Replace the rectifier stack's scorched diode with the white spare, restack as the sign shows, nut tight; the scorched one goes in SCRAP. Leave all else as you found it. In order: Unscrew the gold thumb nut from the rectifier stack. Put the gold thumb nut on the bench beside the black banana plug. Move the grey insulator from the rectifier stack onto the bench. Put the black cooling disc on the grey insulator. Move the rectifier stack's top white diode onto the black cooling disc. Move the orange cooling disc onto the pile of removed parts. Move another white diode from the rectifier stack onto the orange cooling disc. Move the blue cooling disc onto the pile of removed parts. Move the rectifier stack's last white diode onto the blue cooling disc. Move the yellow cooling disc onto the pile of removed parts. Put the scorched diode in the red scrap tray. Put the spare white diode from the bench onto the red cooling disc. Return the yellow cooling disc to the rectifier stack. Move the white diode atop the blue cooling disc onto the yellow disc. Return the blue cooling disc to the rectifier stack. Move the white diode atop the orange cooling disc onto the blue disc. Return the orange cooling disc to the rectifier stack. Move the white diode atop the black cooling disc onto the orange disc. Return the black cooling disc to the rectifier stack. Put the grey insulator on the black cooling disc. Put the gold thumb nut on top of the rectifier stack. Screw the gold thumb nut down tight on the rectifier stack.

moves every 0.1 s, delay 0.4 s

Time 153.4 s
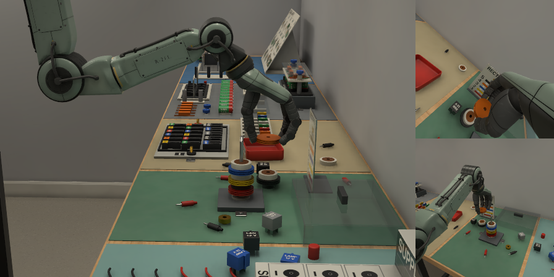C517 R536605584500600500600500508046t520524648i527590650m505590650r484585645e422564577

R499507500t500505500i500497500m500498500
Rt501500500i500501500m500501500
Rt501500500r500501500
Rt501500500i500501500m500501500r500502500
Rt500499500i500501500m500501500
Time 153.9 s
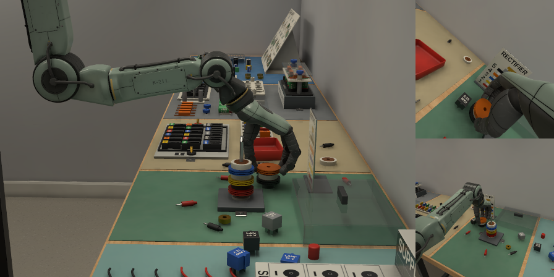C517 R536619584500600500600500509047t519524648i527590650m505590650r484585645e420564577

Rt500497500i500503500m500503500r500504500
Rt500493500i500507500m500506500r500509500
Ri500505500r500510500
Rm500503500
hold
Ri500499500
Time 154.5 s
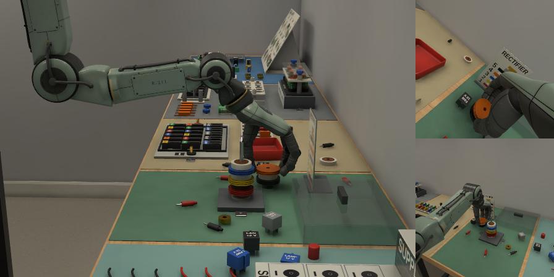C517 R536619584500600500600500509052t520522649i527592650m505592651r484587645e420564577

Rm500499499
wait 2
R500488500
R500475499t500502500i500498500m500499500r500498500
R499462499t500501500i500500499m500500501r500496500
R498453498t500506500i500497500m500499500
